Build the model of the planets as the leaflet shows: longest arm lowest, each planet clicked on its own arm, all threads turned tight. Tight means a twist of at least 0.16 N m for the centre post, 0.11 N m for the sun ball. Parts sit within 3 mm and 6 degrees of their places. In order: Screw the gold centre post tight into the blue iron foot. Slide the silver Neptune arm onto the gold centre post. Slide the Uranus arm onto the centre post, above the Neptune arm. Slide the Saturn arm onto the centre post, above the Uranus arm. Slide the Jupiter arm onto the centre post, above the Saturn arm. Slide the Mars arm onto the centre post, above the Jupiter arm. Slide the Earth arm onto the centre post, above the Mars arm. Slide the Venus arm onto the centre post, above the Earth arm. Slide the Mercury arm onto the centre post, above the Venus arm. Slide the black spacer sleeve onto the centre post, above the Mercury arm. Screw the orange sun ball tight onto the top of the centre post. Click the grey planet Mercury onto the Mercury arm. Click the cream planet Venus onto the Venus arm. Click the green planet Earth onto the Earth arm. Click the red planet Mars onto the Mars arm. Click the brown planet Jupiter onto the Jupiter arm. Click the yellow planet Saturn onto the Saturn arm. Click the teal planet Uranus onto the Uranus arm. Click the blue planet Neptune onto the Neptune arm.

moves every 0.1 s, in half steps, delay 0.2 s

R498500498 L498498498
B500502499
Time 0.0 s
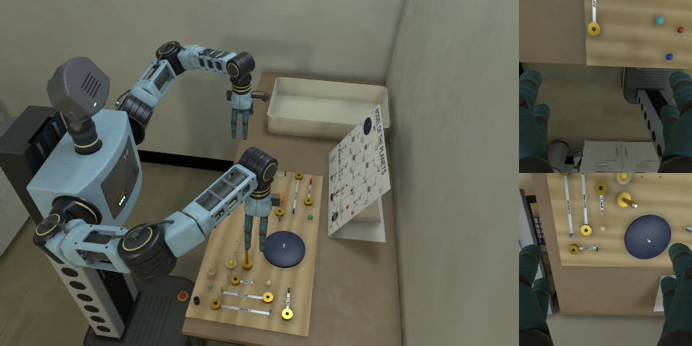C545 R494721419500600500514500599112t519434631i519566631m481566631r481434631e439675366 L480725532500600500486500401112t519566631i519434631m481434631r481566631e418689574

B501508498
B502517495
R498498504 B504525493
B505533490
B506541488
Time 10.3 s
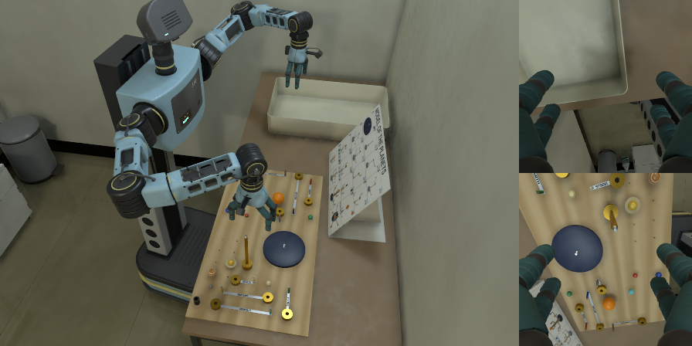C545 R489735436500600500406500535090t519447631i519554631m481553631r481446631e415691419 L529725602500600500466500406090t519553631i519446631m481446631r481554631e478689656

R498510501t500511500i500489500m500489500r500511500 Lt500489500i500511500m500511500r500489500
Rt500511500i500489500m500489500r500511500 Lt500489500i500511500m500511500r500489500
Rt500512500i500489500m500489500r500511500 Lt500495500i500511500m500511500r500489500
Rt500511500i500489500m500489500r500512500 Lt500495500i500505500m500505500r500495500
Rt500506500i500489500m500489500r500511500 Lt500496500i500505500m500505500r500495500
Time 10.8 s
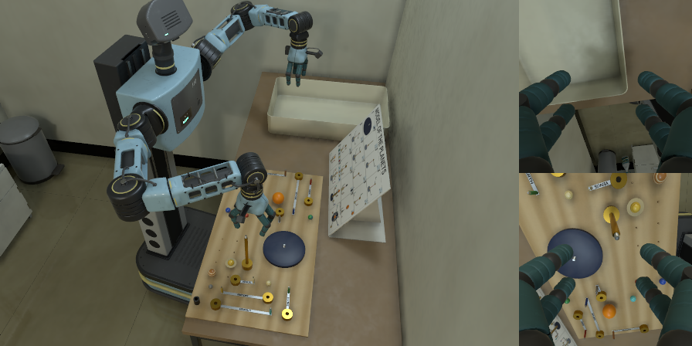C545 R489741436500600500406500535057t519465631i519538632m481538632r481462632e415693419 L529725602500600500466500406057t519535631i519462631m481462631r481538631e478689656

Rt500504499i500494499m500494499r500506499 Lt500491498i500512497m500512497r500488497
Rt500504499i500496499m500495499r500504499 Lt500498500i500503500m500503500r500497500
Rt500510497i500488496m500488496r500512496 L496498501t500501500
Rt500503500i500494499m500494499r500506499
Rt500497501i500501501m500501501r500499501 Li500498500m500498500r500502500
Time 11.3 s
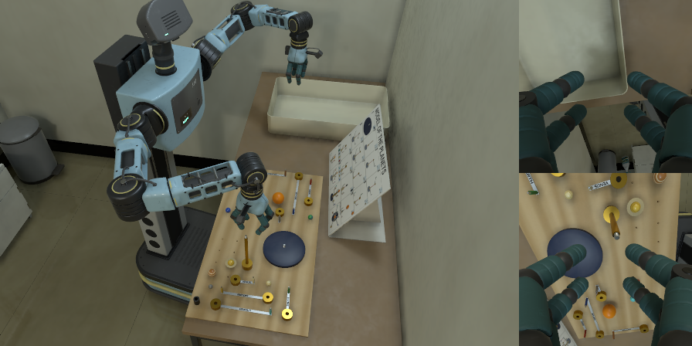C545 R489741436500600500406500535033t519476631i519525631m481525631r481475631e415693419 L529725602500600500466500406037t519527630i519474630m481474630r481526630e478689656

hold
hold
Rt500499500
R496504501
R491510501
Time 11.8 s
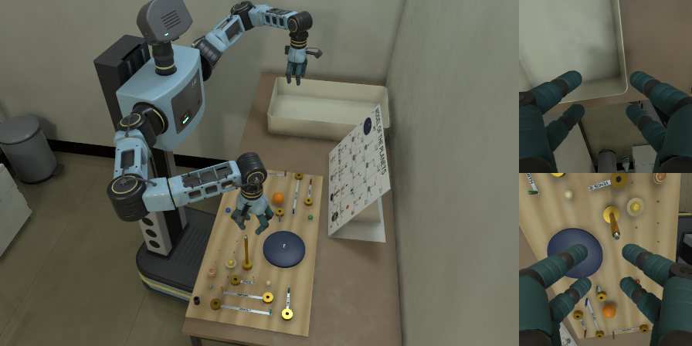C545 R489741436500600500406500535031t519476631i519524631m481523631r481477631e415693419 L529725602500600500466500406043t519530631i519471631m481471631r481529631e478689656

R485526503
R479542502
R479558502
R486566500
R494562502e497508499
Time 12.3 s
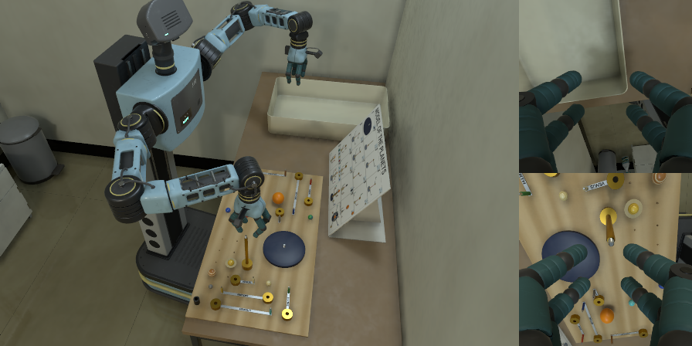C545 R487747436500600500406500535032t519476631i519524631m481524631r481476631e413694418 L529725602500600500466500406043t519530631i519471631m481471631r481529631e478689656

R498548501
R498528501
hold
R496504501
hold
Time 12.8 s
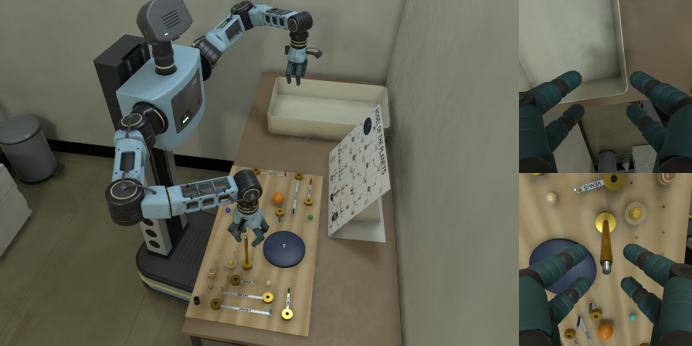C545 R486757436500600500406500535032t519476631i519524631m481524631r481476631e412697418 L529725602500600500466500406043t519530631i519471631m481471631r481529631e478689656

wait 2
Rt500505500i500494500m500494500r500506500
hold
Rt500505500m500494500
Rt500505500i500494500m500494500r500506500
Rt500505500i500494500m500494500r500506500
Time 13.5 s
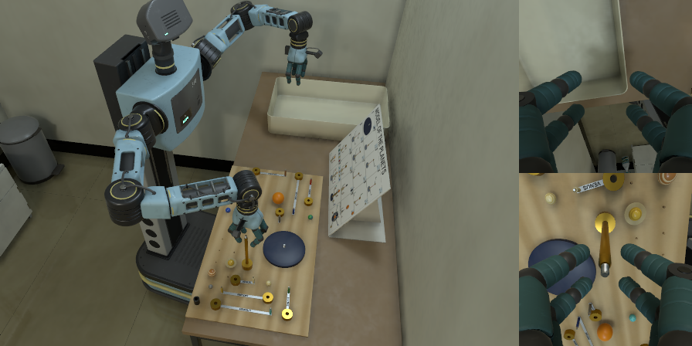C545 R486758436500600500406500535025t519479631i519520631m481520631r481480631e412697418 L529725602500600500466500406043t519530631i519471631m481471631r481529631e478689656

Rt500505500i500494500m500494500r500506500
Rt500505500i500494500m500494500r500506500
Rt500505500i500494500m500494500r500506500
Rt500505500i500494500m500494500r500506500
Rt500499500i500499500m500494500r500506500
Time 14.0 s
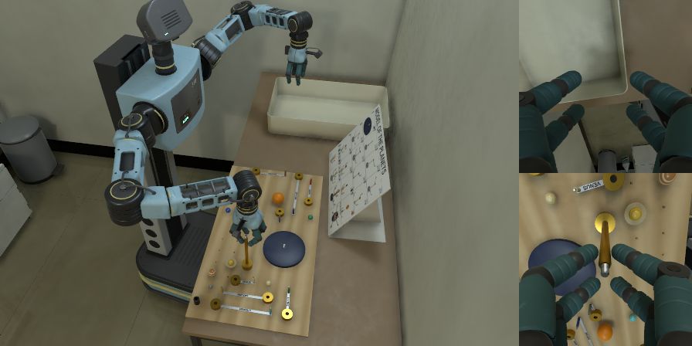C545 R486758436500600500406500535010t519487631i519513631m481512631r481488631e412697418 L529725602500600500466500406043t519530631i519471631m481471631r481529631e478689656

Rt500505498i500492496m500494497r500506497
Rt500513494i500479489m500483490r500517490
Rt500521489i500469481m500472481r500528481
Rt500523487i500467478m500470479r500530479
R500494500i500467478
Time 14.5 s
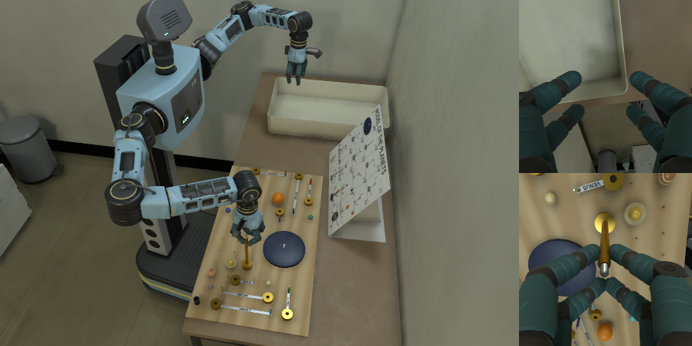C545 R486758436500600500406500535004t519489631i519510631m481505630r481494630e412697418 L529725602500600500466500406043t519530631i519471631m481471631r481529631e478689656

R501486502
R512472507
R524458515
R548444528
R572438539499498498500
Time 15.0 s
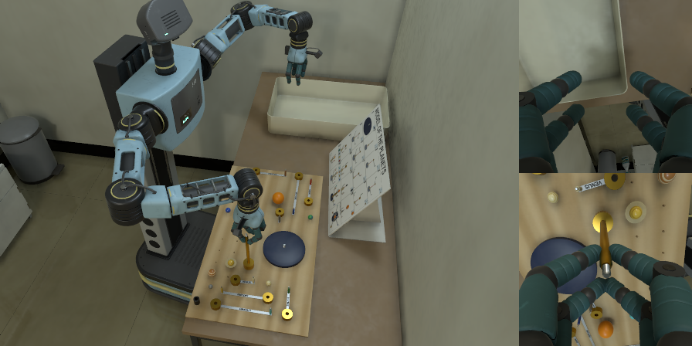C545 R487755437500600500406500535003t519490630i519510631m481505630r481495630e412696418 L529725602500600500466500406043t519530631i519471631m481471631r481529631e478689656

R591446550
R602464554
R597486555
R586504548499502498500
R563514537
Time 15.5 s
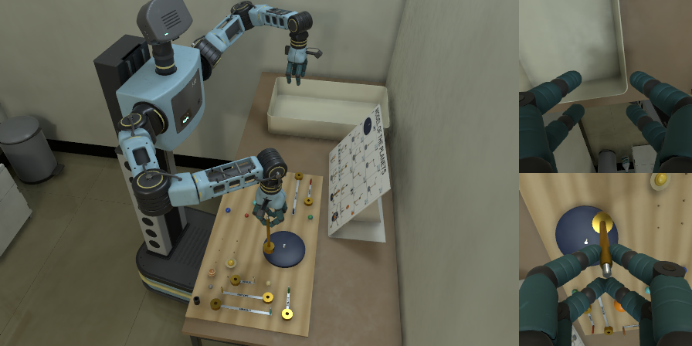C545 R504745446500600500406500534003t519490630i519510631m481505630r481495630e429693423 L529725602500600500466500406043t519530631i519471631m481471631r481529631e478689656

R539520522e541502525
R517516510
hold
R498502501
R497500499
